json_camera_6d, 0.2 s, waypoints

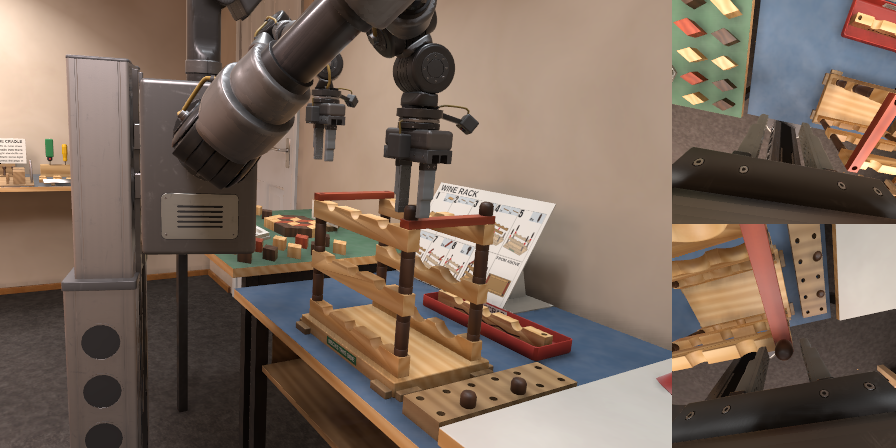R 119 -26 861, -5 98 19, 49 19 -85, 44. L -30 -164 1312, -5 98 19, 49 19 -85, 44. Base. Camera 439, 5 -98 -19
{"right": {"position": [0.119, -0.026, 0.861], "rotation": [0.868, -0.048, 0.494, 0.494, 0.191, -0.848], "gripper": 0.044}, "left": {"position": [-0.030, -0.164, 1.312], "rotation": [0.868, -0.048, 0.494, 0.493, 0.189, -0.849], "gripper": 0.044}, "base": [0.000, 0.000, 0.000]}

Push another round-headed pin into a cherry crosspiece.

{"right": {"position": [0.129, -0.046, 0.854], "rotation": [0.868, -0.048, 0.495, 0.494, 0.191, -0.848], "gripper": 0.044}, "left": {"position": [-0.030, -0.164, 1.312], "rotation": [0.868, -0.048, 0.494, 0.493, 0.189, -0.849], "gripper": 0.044}, "base": [0.000, 0.000, 0.000]}
